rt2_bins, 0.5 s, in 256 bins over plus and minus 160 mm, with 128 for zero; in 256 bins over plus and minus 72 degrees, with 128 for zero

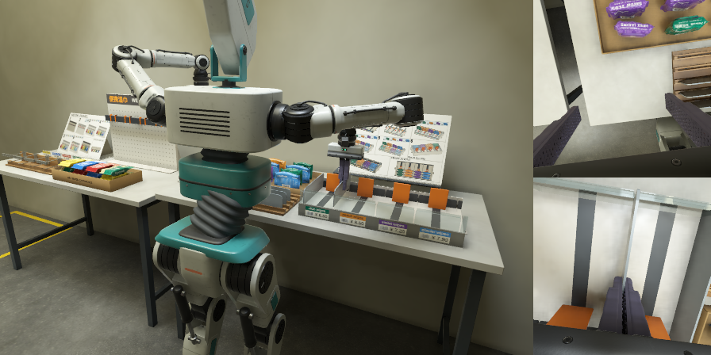R 420 -296 96, 0 0 -100, 1 100 0, 2. L 396 333 292, 0 0 -100, 0 -100 0, 128. Base. Camera -873 -569 531, 87 40 -30, 43 -90 2

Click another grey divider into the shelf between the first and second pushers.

0 129 128 117 128 128 128 255 128 128 128 128 128 128 0 128 128 128
